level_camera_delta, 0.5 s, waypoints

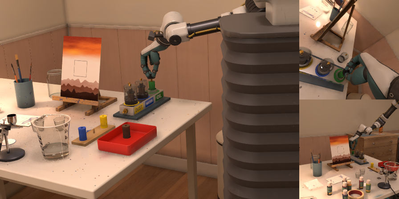R -24 492 1837, 0 100 0, -76 0 64, 4, tips 15 38 124, 23 58 125, 5 57 124, -10 42 56, -22 42 51. Base. Camera 1338, -2 31 95, 100 6 0

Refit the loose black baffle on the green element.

R501514500500500499496t500513495i499492497m501495498r500500500l500500500 B500500500
